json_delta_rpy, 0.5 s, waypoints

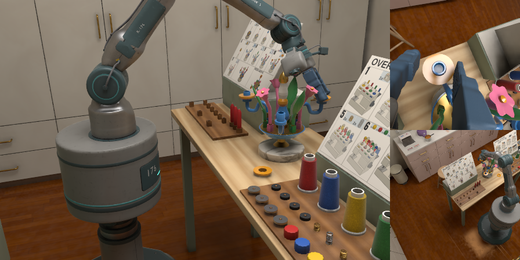R 696 190 945, 52 -15 -84, -8 -99 12, 63. Base. Camera 735 -1112 1330, -32 88 -36, 94 33 -5

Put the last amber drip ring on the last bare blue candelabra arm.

{"arm": {"position": {"x": -4.3, "y": -0.5, "z": 8.4}, "rotation": {"roll": 0.6, "pitch": -0.2, "yaw": 0.4}, "grip": 0.71}, "base": {"forward": 0.1, "left": 0.1, "turn_left": 0.0}}
